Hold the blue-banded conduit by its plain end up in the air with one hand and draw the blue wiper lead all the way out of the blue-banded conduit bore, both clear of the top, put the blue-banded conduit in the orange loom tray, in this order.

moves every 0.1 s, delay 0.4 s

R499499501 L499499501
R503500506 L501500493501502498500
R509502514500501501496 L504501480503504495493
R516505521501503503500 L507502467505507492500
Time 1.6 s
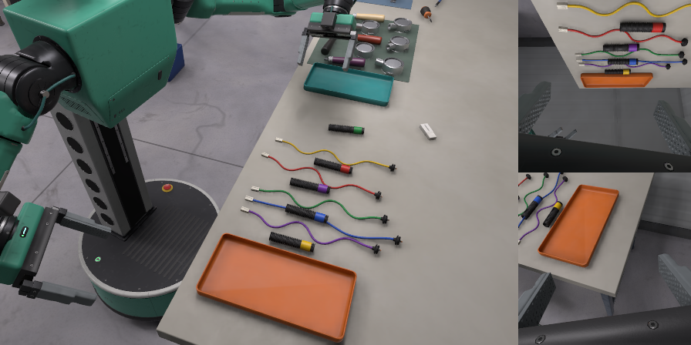C546 R437638332581558503508493401110e337676355 L537641477475567430588486455110e518647592

R520506527501504504493 L509503459506509489491
R523507531502505504500 L510504457507510488500
R524507533502505504492 L509504459507511487491
R524508533502505504500 L509504462507511487500
R525508533502505504490e514473481 L509505464507511487490
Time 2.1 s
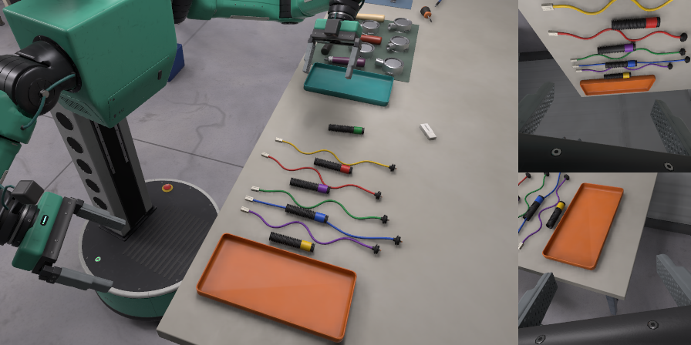C546 R444640341579561501505495400099e338673353 L540642464476574437581480445094e527648575

R525508533502505505500e523474479 L509506465507510487500
R526509532502505505490e537485482 L509506465507510487490
R526510531502506505500e550502487 L509506466507511487500
R527510531502506505491e560513493 L509507467507511487490
R528510531502505505500e564517499 L509508468507510487500
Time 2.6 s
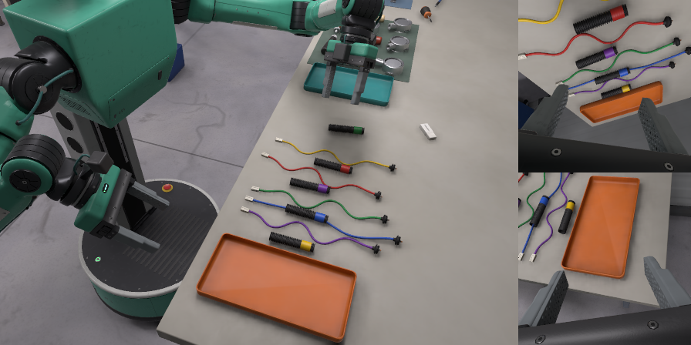C546 R457644357574567496496498400081e341662345 L545645445482585451564472428075e534644553

R528511531502505505491 L509508469507510486492
R528513530502506505500 L509509469507511486500
R528513529502506505494 L509510468507511487493
R528514527502506505500e550501508 L509512468507510487500
R529515526502505505497e542490504 L509513469507510487495
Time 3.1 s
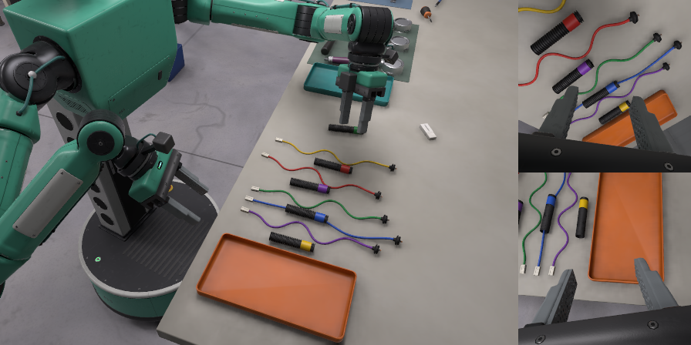C546 R472651373566575491486501401054e368663339 L551649425495594466540470413047e536636529

R529516525501505505500e538485503 L510514469507511487500
R529517524502505505500e537490507 L510515469506511487500
R529519522502505505500e536497512 L511518469506511487500
R530520521502505504500e533494511 L512520468507511487500
R529520519502505504500e530496512 L512522467507510487500
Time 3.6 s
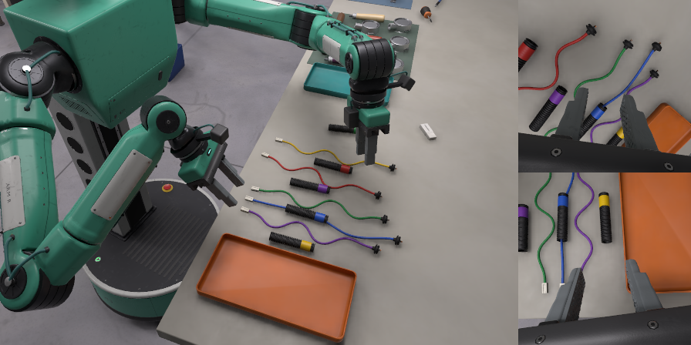C546 R488660387556582488474503403044e397665343 L556656407513597479514477404035e533629509

R527519516501504503500 L512525468506510487500
R522516513501503502500 L511524474505509489500
R517513510501502502500 L508521481504507492500
R510508507 L505514489502504495500
L502506496
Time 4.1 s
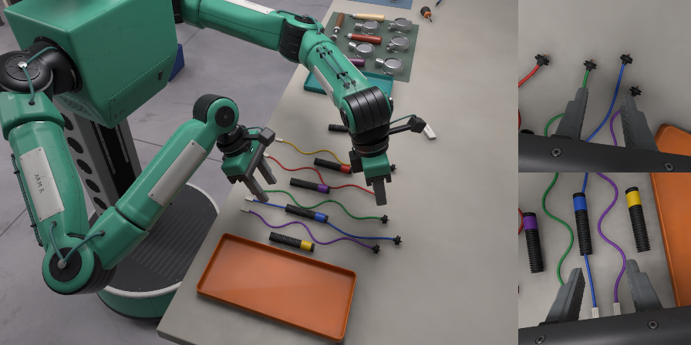C546 R505671398547587485465503406044e416661348 L562667389532594487490490401035e524626488

R500499501
L499499502
hold
R500499501
hold
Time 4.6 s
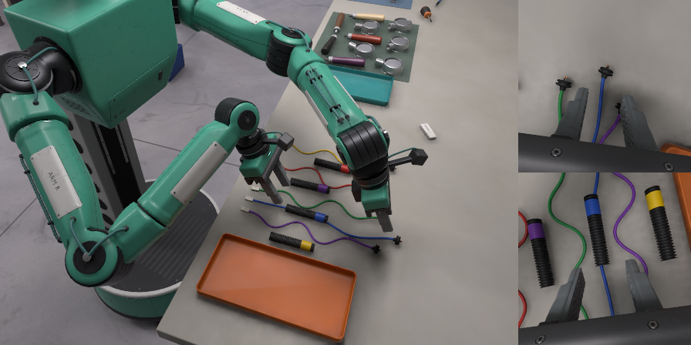C546 R511676401545588485462503407044e423663353 L566675381541591489481497402035e515628476

R500498502 L499499502
hold
R499498502
L499499502
hold
R501501501500500500488 L498501502500501500487
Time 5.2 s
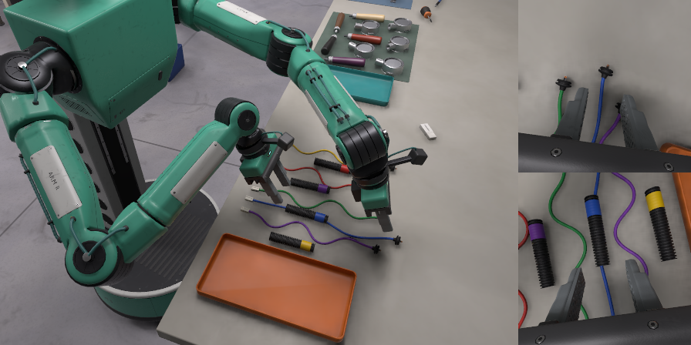C546 R511676401545588485462503407044e423663353 L566675381541591489481497402035e516628476

R505509501 L496509503500502500500
R510517501500499500500 L495518503500504500500
R512520501 L498523502500505500500
R510519500500499500500 L503522501500504500500
R508516500 L504518500
R507513499 L503514500499501500500
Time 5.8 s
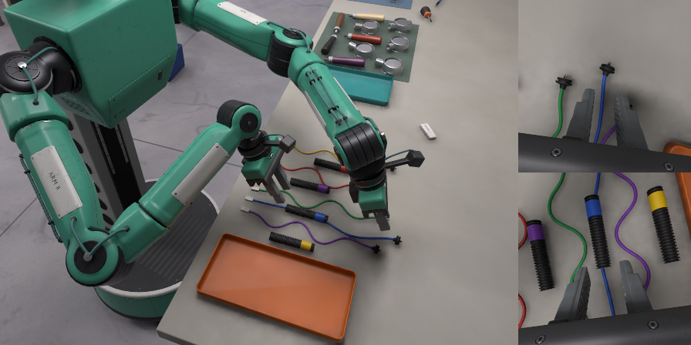C546 R513679401545588485463503407032e423664354 L565678381540591488478497402022e516630477

R505509499 L503509500e496501494
R503506500 L503506501e495501494
L501502501e496501494
hold
hold
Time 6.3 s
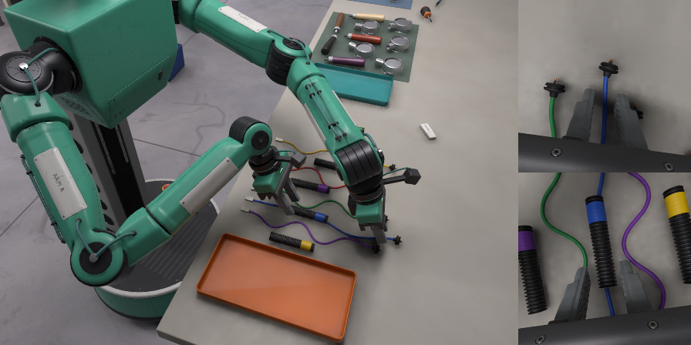C546 R518688401545588486464503407032e423668356 L566689381539591486473496404022e516636477

R500499501500500500468 L499498501500500500478
hold
hold
R499499501 L499499502
hold
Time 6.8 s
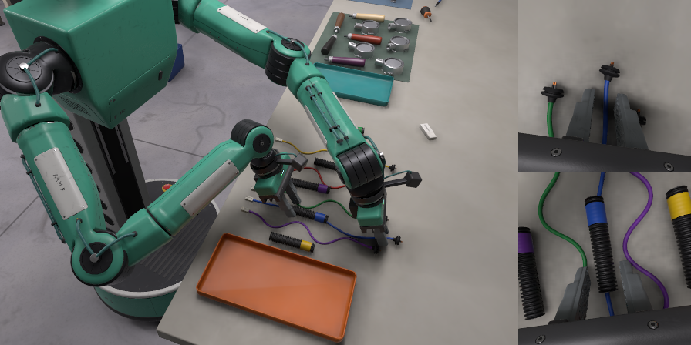C546 R519689401545588486464504407032e423668356 L567691380539591486473496404022e515635477

hold
hold
hold
hold
hold
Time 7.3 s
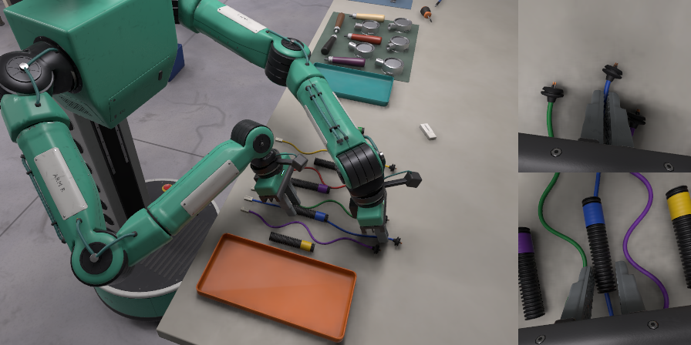C546 R519690401545588486464504407021e423668356 L567690380539591486473496404004e515635477

hold
hold
L499498502
hold
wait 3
R498485501 L497485501
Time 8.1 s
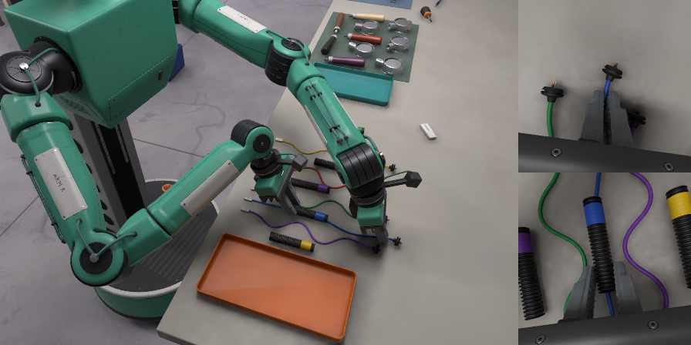C546 R519690401545588486464504407020e423668356 L567690380539591486473496404004e515635477

R496470501 L495470501
R495458501 L494457502
R494453501499498499500 L494452502500499500500
R494451501499495498500 L495450501500497499500
R493455501500493498500 L494453502500495499500
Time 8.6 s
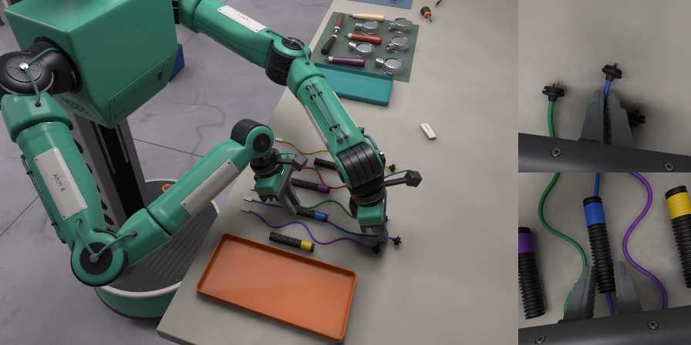C546 R519688400545588486464504407020e423667356 L567688380539591486473496404004e516634477

R490463500500491497500 L494453504500493499500e495474493
R485472500499490496500 L495452507500492498500e496471495
R481482500499490496500 L495452509500492498500
R478489500499491496500 L495454511500492498500
R476495499500492496500 L496456513500493499500
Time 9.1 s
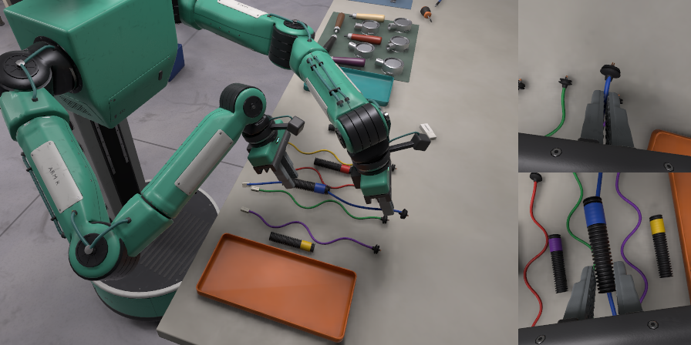C546 R516663400548587489470504405020e427656352 L564664380541590487477496403004e517623477

R476497498500492497500 L497456513500494499500
R476498499500492497500 L497457514500494499500
R475499499499492497500 L496457514500494499500
R475498499499493498500 L497457514500495499500e492475500
R475498499500494498500 L497457513500495499500e490474499
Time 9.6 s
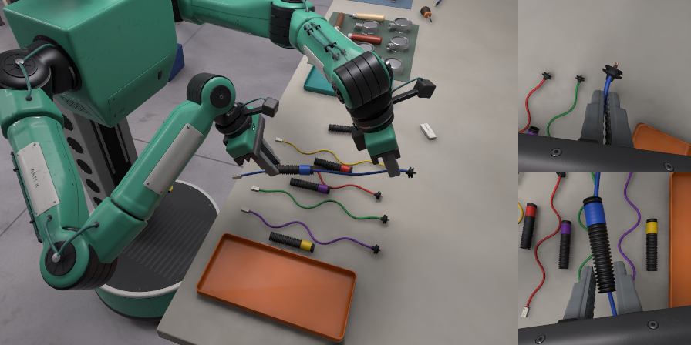C546 R505654399556583497488504401020e417654346 L562638385545589493492497400004e516609477

R475499499500495499500 L497456514500496499500e490476499
R476499500500496499500 L496457513500497499500
R476498500 L496457514
R475498499500499500500 L496457514
R475498499 L497457514
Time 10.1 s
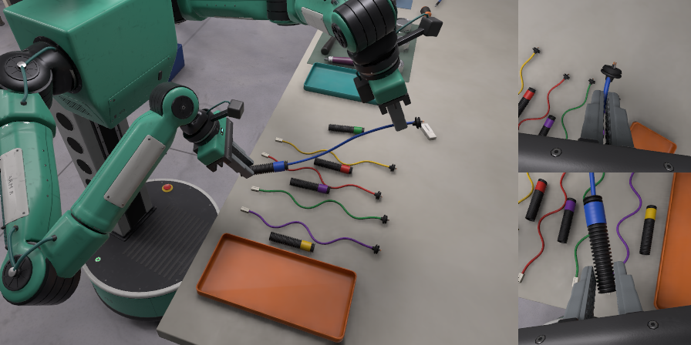C546 R490653398561579505503504400020e399655339 L560613392547588498503497400004e513593479

R476499499 L497459514
R480499499 L497464512
R484499499 L497472510
R491499500 L498484506
hold
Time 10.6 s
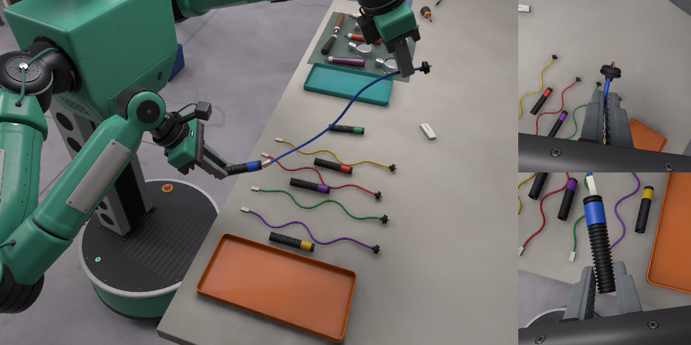C546 R478653397562579506505504400020e388654337 L559592398548588499505497400004e508583479

hold
hold
hold
hold
R499499502 L498499503
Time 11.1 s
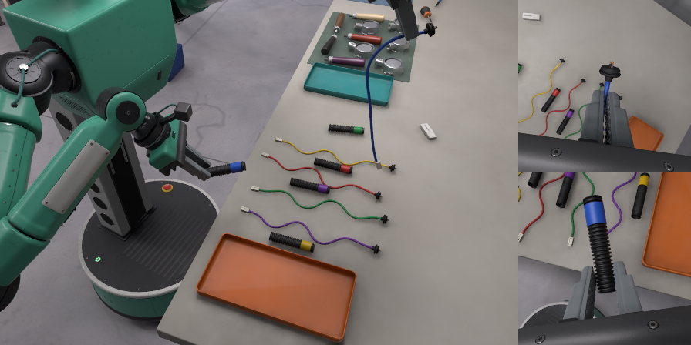C546 R471653396561579506505504400020e380653335 L558579401548588500505497400004e503576478

R499499502
hold
hold
hold
hold
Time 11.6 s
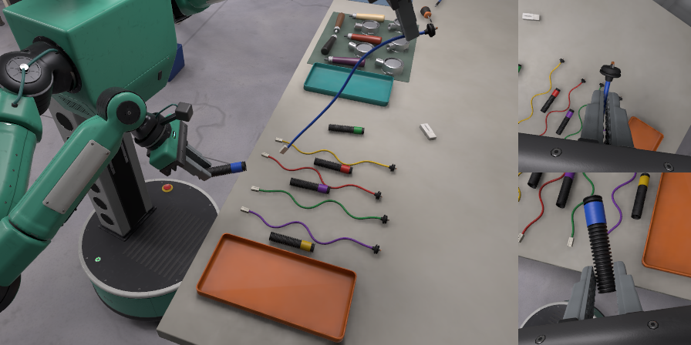C546 R471653396561579506505504400020e380653335 L558579401548588500505497400004e503576478

hold
hold
hold
hold
hold
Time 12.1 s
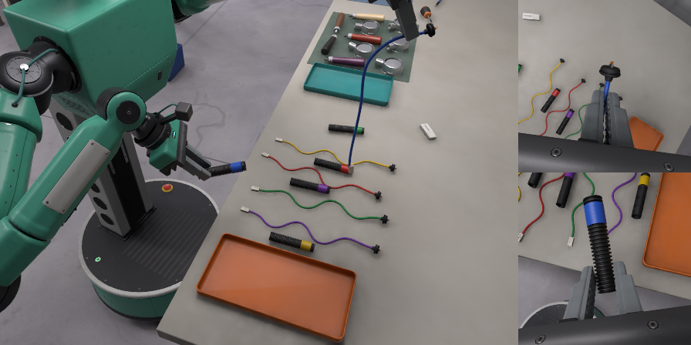C546 R471653396561579506505504400020e380653335 L558580401548588500505497400004e503576478

hold
hold
hold
hold
hold
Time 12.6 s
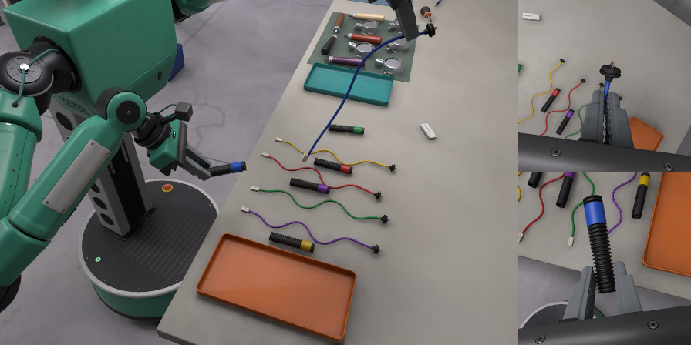C546 R471653396561579506505504400020e380653335 L558580401548588500505497400004e503576478

hold
hold
hold
hold
hold
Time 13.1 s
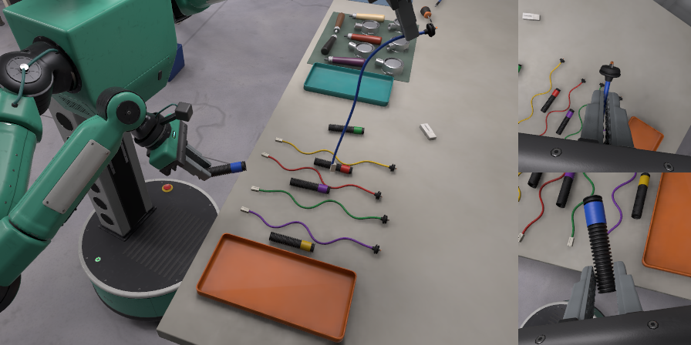C546 R471653396561579506505504400020e380653335 L558580401548588500505497400004e503576478

hold
hold
hold
hold
hold
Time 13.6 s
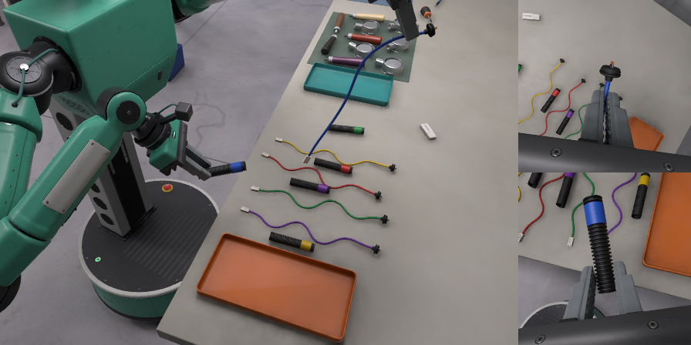C546 R471653396561579506505504400020e380653335 L558580401548588500505497400004e503576478

hold
hold
hold
hold
hold
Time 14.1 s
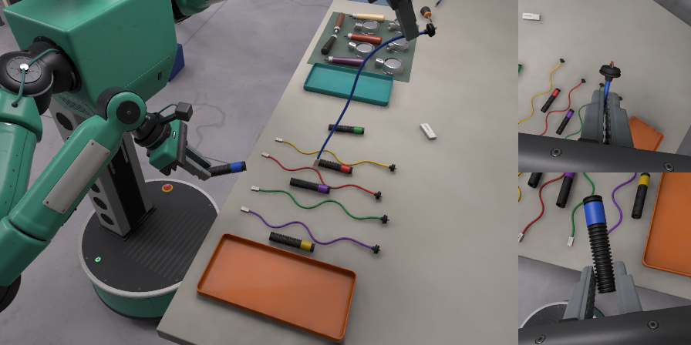C546 R471653396561579506505504400020e380653335 L558580401548588500505497400004e503576478

hold
R498499497500501500500 L488506498
R496499491500502500500 L476514493500501500500e508508504
R496499486500504501500 L467521489500503501500
R498500484500505501500 L461525488500504501500
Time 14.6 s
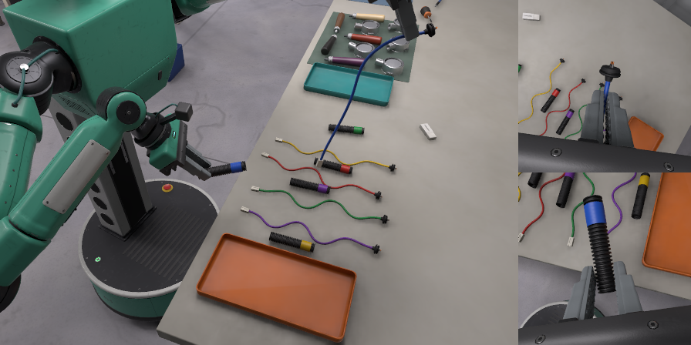C546 R471653396561579506505504400020e380653335 L558580401548588500505497400004e503576478

R500502481500506502500 L458527491500504501500e510510506
R502503479500507502500 L457529495500503501500e507499511
R505503480500508502500 L457529501500504501500e506491515
R507505481500509503500 L458529506500504502500e505489516
R509506483500509503500 L463530511500504502500e505488518
